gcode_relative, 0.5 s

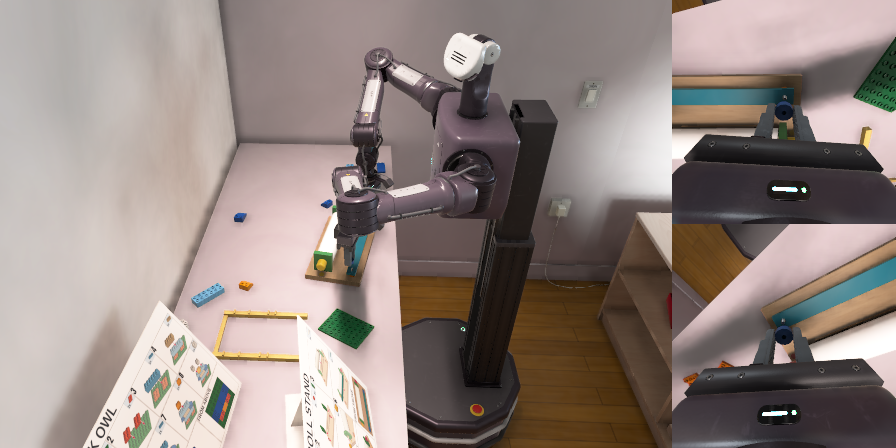R 326 -174 82, 0 0 -100, 52 85 0, 25. L 372 79 82, 0 0 -100, 27 96 0, 25. Base. Camera 338 1364 1177, 5 -80 -60, -100 -5 -1

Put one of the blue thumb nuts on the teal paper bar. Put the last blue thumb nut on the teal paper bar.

T1 G91 G1 X-5.7 Y2.3 Z-6.7 A0.5 B-0.3 C0.3 S0.0
T2 G91 G1 X-5.4 Y1.8 Z-5.6 A0.0 B0.0 C0.0 S0.0
